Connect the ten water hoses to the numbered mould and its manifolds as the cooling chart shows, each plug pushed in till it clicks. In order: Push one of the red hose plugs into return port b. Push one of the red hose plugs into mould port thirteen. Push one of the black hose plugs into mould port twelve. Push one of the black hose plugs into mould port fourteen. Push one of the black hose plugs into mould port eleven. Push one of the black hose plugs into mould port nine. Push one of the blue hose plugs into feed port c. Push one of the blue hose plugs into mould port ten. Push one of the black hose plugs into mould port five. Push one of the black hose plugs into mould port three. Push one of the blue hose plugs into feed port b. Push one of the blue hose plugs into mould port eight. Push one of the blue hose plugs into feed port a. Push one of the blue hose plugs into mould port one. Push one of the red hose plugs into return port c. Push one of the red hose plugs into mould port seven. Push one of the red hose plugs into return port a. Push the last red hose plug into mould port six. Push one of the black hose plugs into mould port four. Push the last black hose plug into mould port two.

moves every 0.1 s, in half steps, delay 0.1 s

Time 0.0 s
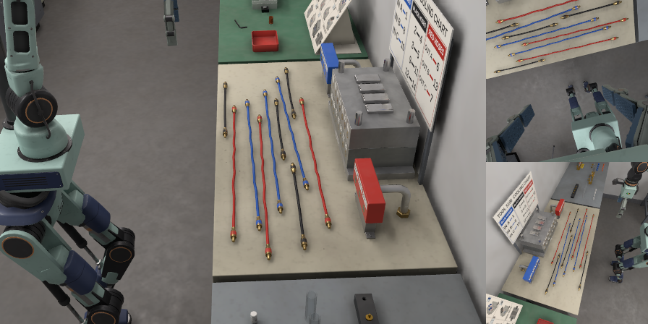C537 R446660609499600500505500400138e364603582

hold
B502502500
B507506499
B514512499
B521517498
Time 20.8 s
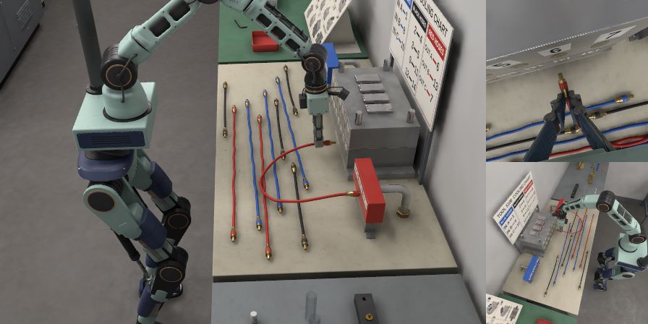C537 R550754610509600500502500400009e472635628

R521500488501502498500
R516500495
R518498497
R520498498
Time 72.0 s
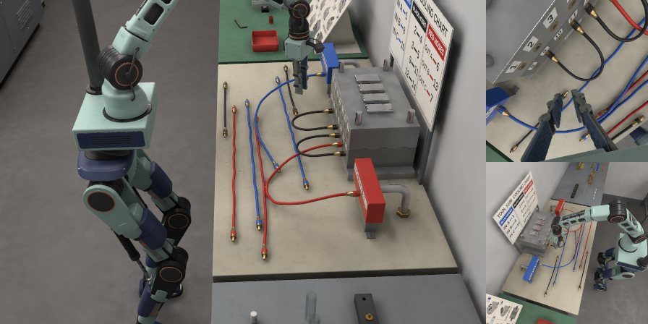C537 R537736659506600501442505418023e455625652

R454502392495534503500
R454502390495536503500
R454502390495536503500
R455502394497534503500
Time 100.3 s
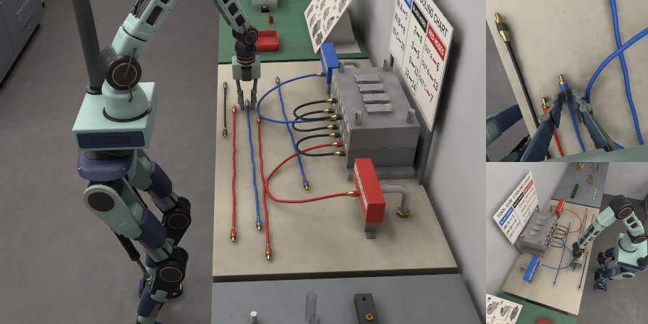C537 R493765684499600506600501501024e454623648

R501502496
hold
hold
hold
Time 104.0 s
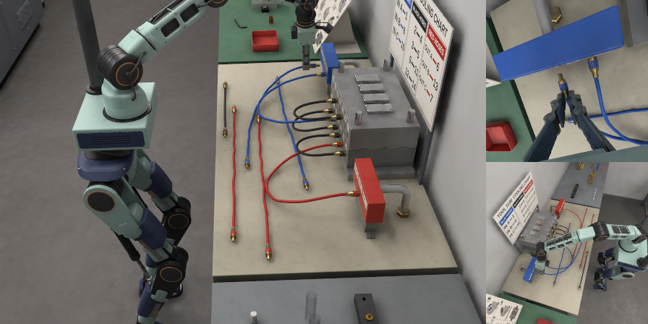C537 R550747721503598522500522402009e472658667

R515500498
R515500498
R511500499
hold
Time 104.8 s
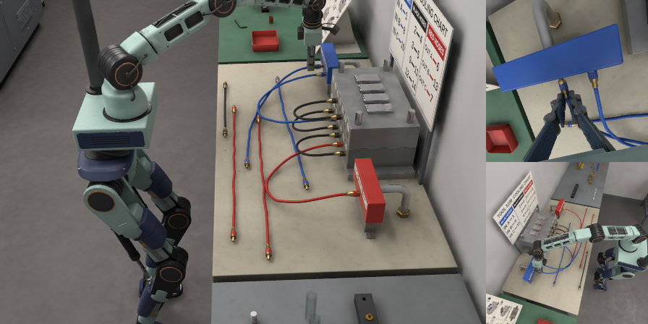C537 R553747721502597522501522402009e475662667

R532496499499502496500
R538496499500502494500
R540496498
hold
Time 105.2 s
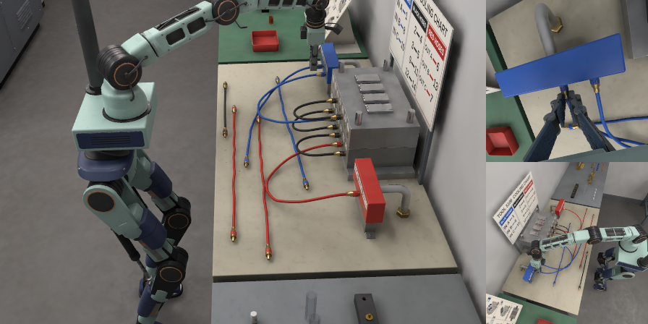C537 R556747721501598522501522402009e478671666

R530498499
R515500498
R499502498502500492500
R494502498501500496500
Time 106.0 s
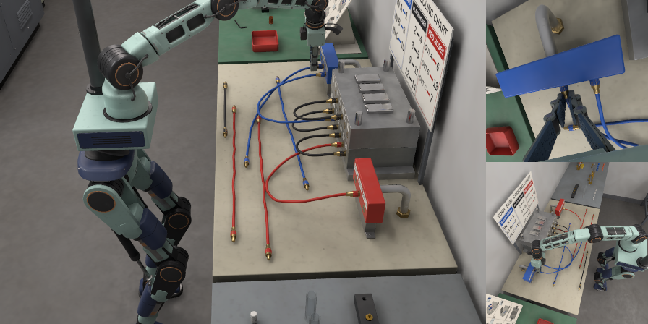C537 R556747721503597523501523403009e476664666

R502496501498502499500
R500492500
R494470492500512500500
R488444479500524500500
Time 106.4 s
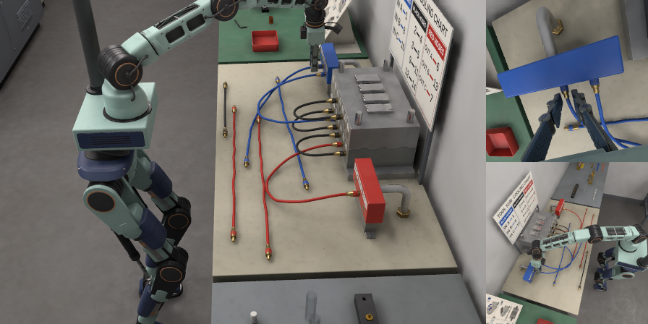C537 R555746721504598522500522402023e475661667

R474448456500530500500
R460470431498534499500
R449486415498538501500
R442492403496540501500
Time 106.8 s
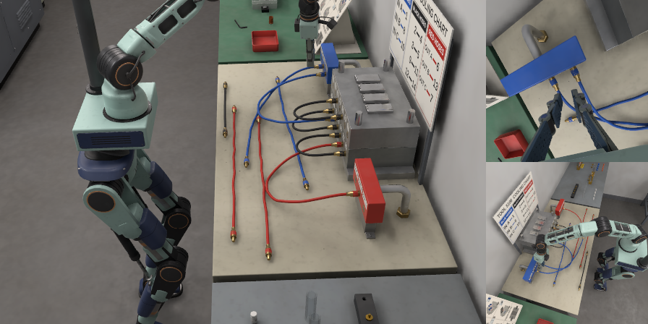C537 R550737712509598520480522404023e467645664

R438500395493542502500
R438502397492542506500
R438504397489542507500e450454491
R438504395489542507500e454462494
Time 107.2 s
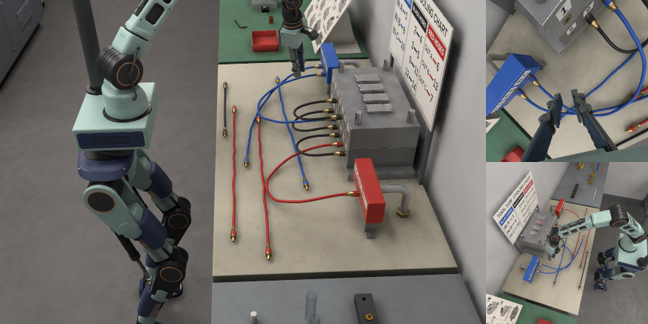C537 R536736687513598512447517417023e451625657

R438502395491542508500
R440502396491542510500
R438502395491542510500
R438504395491542510500
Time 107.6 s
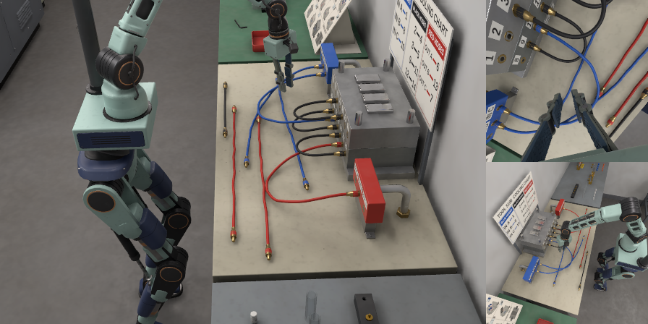C537 R523737664511599502423510438023e442617653

R438504395493540510500
R440502396495542511500
R441502394495542509500
R439502393496542507500
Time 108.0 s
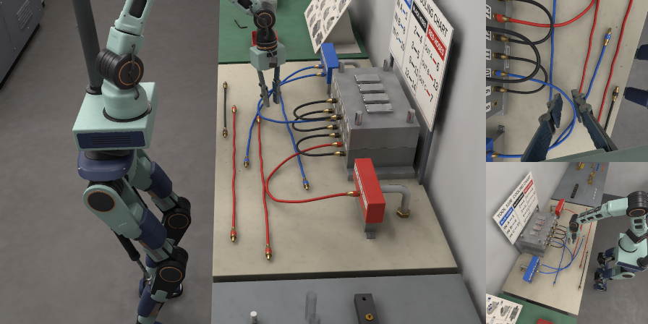C537 R510737640504600496406502465024e437613647

R438502395496542505500
R441502398497540503500
R448502411498536501500
R457502428498528501500
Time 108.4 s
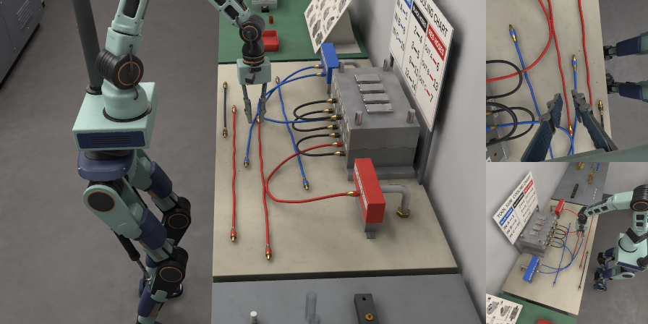C537 R497737617500600494400500496023e433609640

R472500454498518501500
R489500480
hold
hold
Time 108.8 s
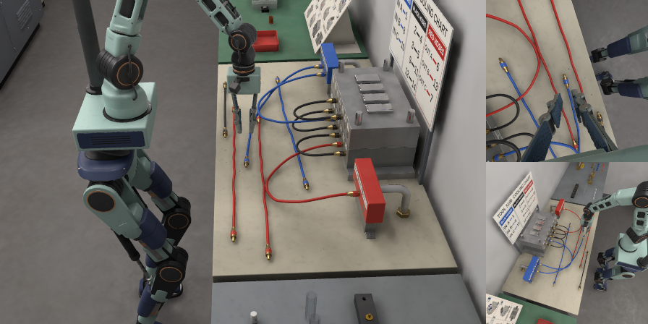C537 R493737609499600493400500507023e433609638

hold
R501526504
R501556511
R501574511
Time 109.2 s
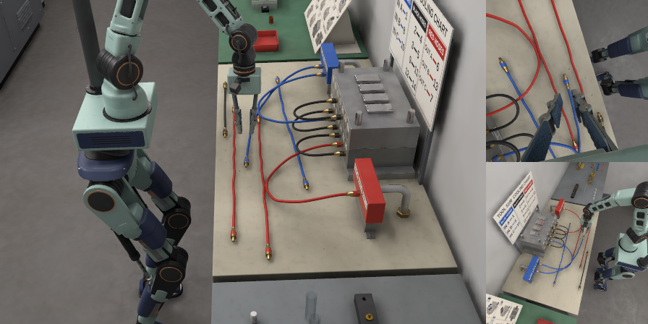C537 R493742610499600493400499507023e437611640

R501578509501500498500
R500576506
R499568502
R500550500
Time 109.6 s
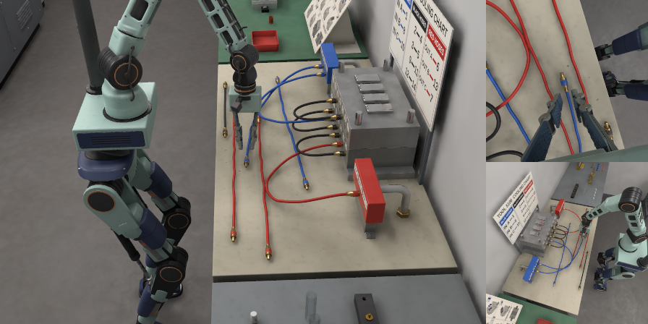C537 R493757612499600493400499507023e447616642

R500534500
R500518500
hold
hold
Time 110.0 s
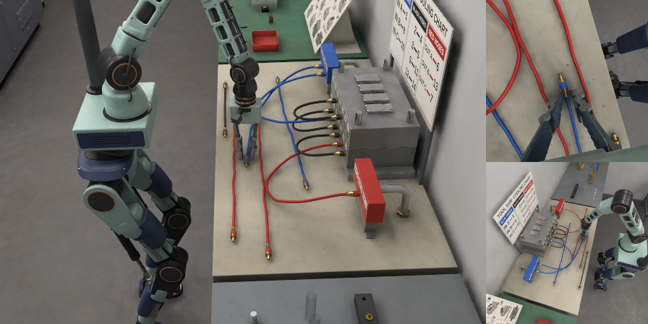C537 R493765612499600493400500507023e454620641

R500500500500500500477
hold
hold
hold
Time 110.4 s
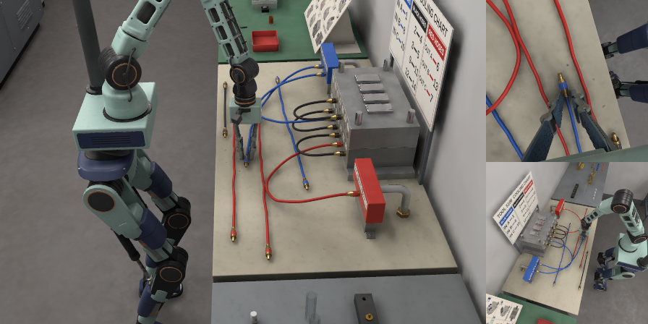C537 R493765612499600493400500507015e454620641

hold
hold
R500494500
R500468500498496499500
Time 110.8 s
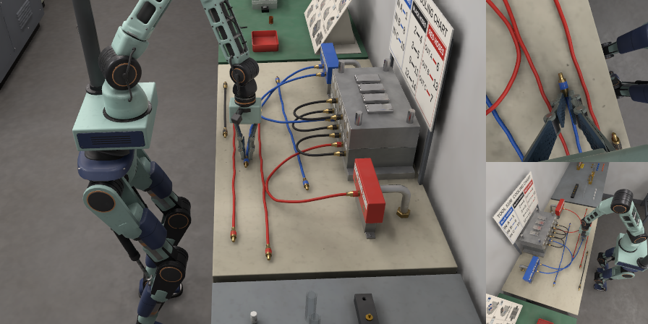C537 R493765612499600493400500507009e454620641

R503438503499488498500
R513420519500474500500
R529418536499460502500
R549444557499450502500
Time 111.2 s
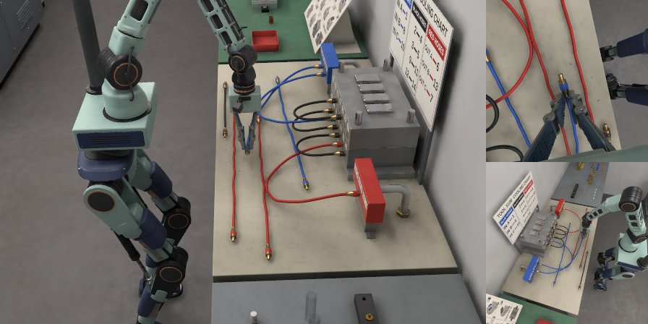C537 R495751614501600493400501492011e440613641

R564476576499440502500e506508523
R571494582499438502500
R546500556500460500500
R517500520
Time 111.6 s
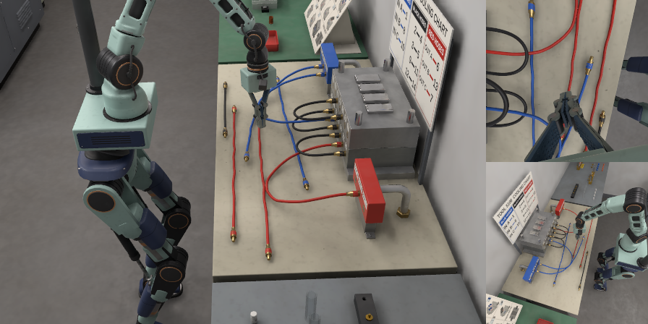C537 R508745630503600494412500452000e443615645

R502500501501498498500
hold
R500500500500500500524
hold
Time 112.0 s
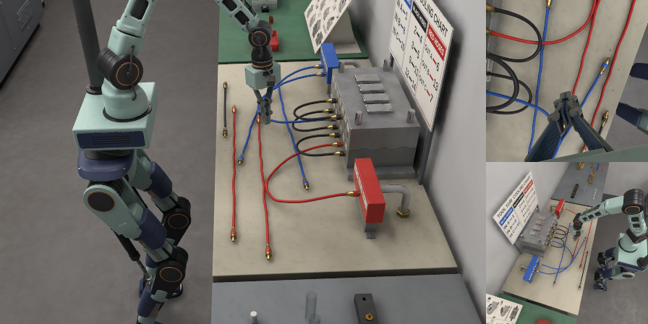C537 R508745631504600494414500449000e443615645

hold
R500498500
hold
hold
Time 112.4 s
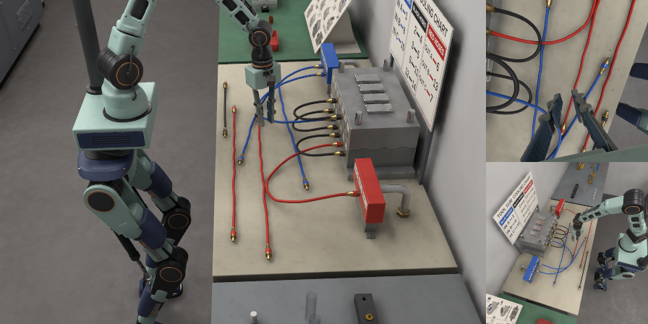C537 R508745631504600494414500450024e443615645

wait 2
R500498500
R495478496500506500500
R488450490500516500500
R472448475500534500500
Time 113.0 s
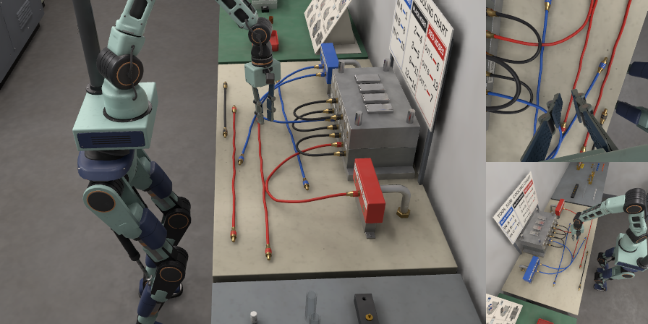C537 R507740630504600493411500455024e439612644

R451470454500552500500
R440494442502562501500
R437506441502564501500
R443510447499556502500
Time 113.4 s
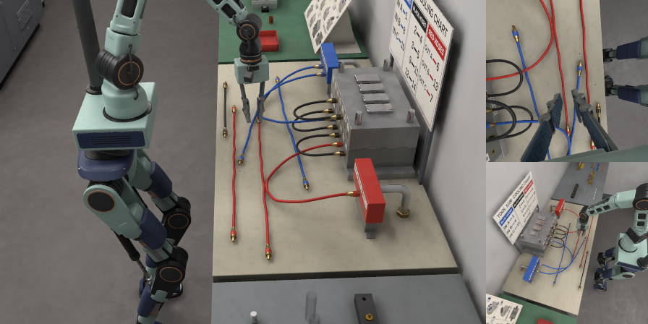C537 R496736618501600494400501497024e431608639

R454508459499544502500
R470504474499528502500
hold
hold
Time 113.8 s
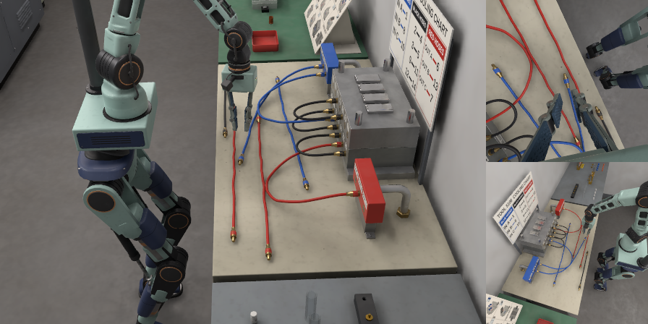C537 R489737612499600494402500519024e429607638

hold
R501504498
R499526498
R499548498
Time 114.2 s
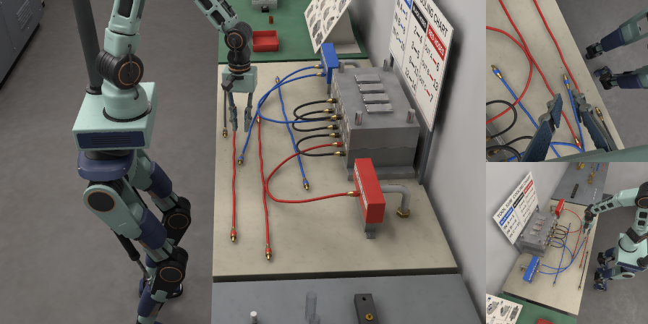C537 R489740612498600493402500519024e431608639

R499566498498500499500
R499574498
R499574498
R501568498
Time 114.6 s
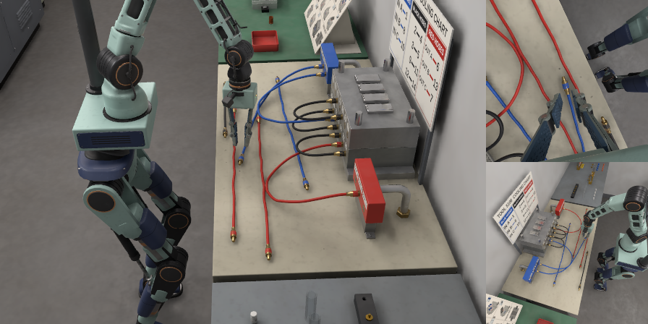C537 R489755611498600492402500519024e444615642

R498548499
R500526500
R507510498
R517502499
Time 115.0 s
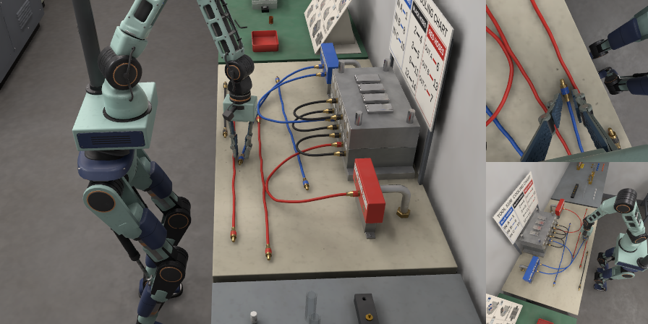C537 R489763611498600493402500519024e450618642

R513504506
R505510512
R500512513
R501508511
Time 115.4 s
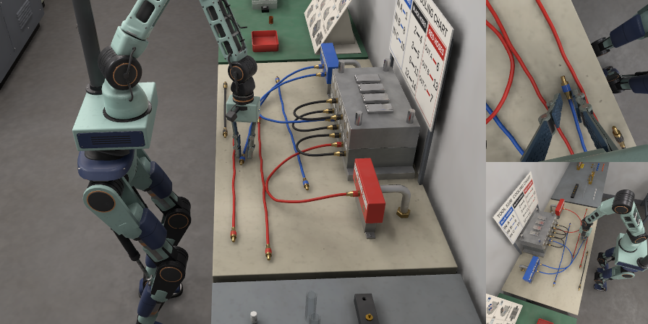C537 R491765613499600493402500519024e453620643

hold
hold
hold
R497500503501496498500
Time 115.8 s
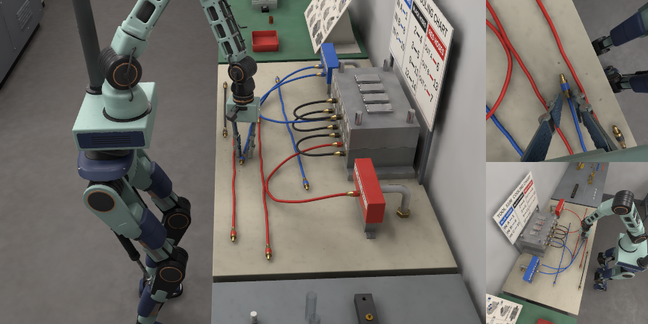C537 R491765614499600493402500519024e453620643

R494500505501492498500
hold
hold
R500500500
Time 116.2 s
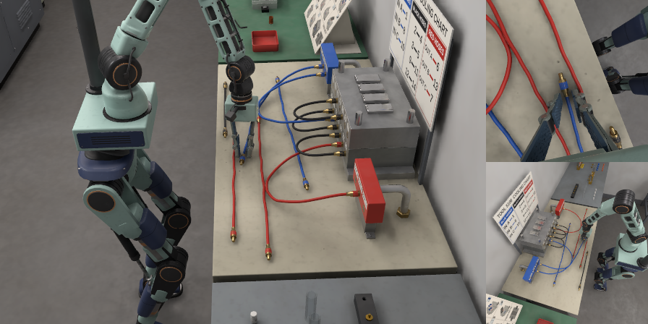C537 R490765615500600493401501516024e452619642

hold
R500500500502500501476
hold
R500500500500500500500
hold
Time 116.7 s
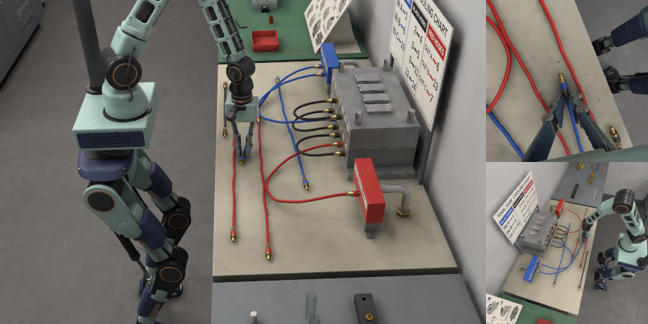C537 R490765615499600494401500516010e452619642

hold
hold
R500496500
R500474500500494500500
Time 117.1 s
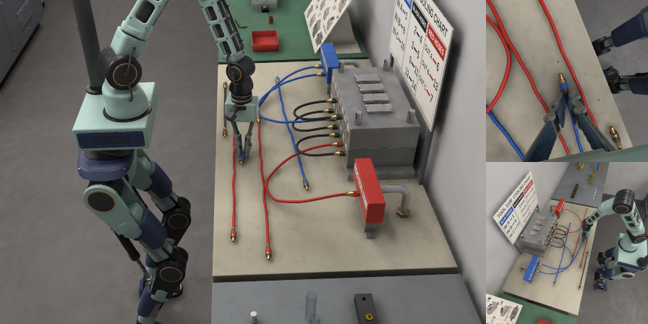C537 R490765615499600493401501516009e452619642

R501446502499488502500
R512426516499476502500
R527422529499464502500
R544448547499452502500
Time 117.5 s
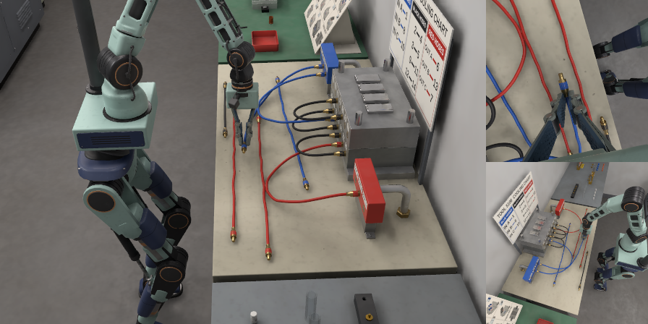C537 R493750618501600493400500498009e440613642

R556478561499446502500
R565494568500442500500
R565496568500442500500
R565496568501444498500
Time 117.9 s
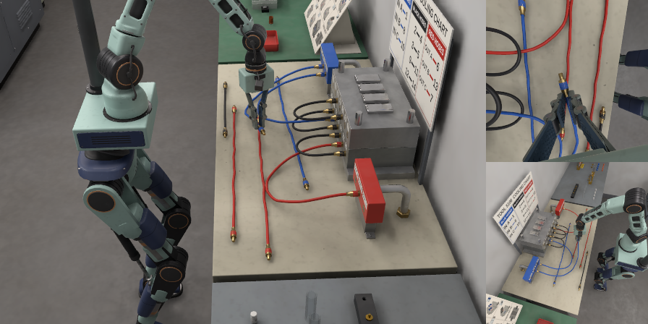C537 R506747632502600493410499456009e443615645

R564498570502444501500
R564498570502442501500
R563498567501444498500
R562498569501444498500
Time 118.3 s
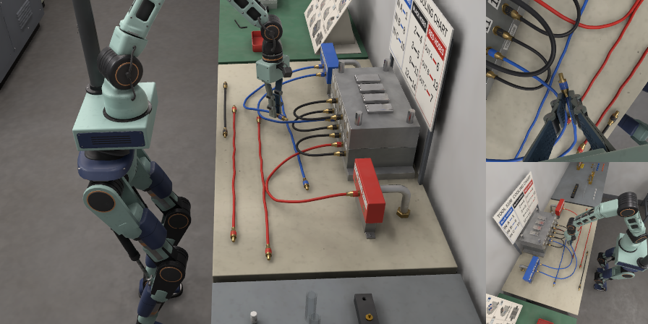C537 R520747648505600495438499422009e449620648

R562498569501444498500
R565498568500444500500
R565502566502444501500
R568514559502448499500
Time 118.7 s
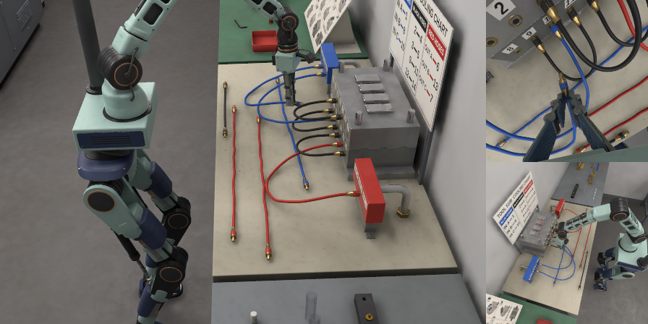C537 R534746663505600497476499403009e458627651

R569526548501456498500e548554513
R556532530501472498500e542550513
R540530514501484498500
R520518504
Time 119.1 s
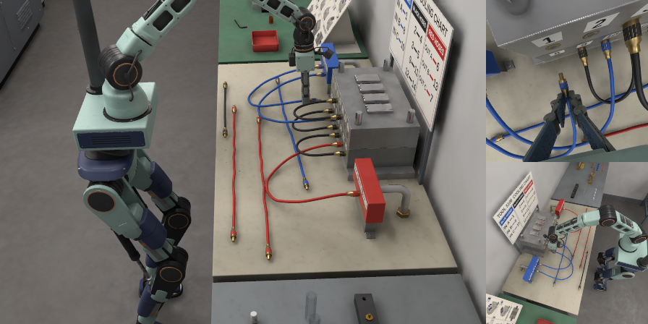C537 R546753671506600499501499400009e468638653

hold
hold
R500498500
hold
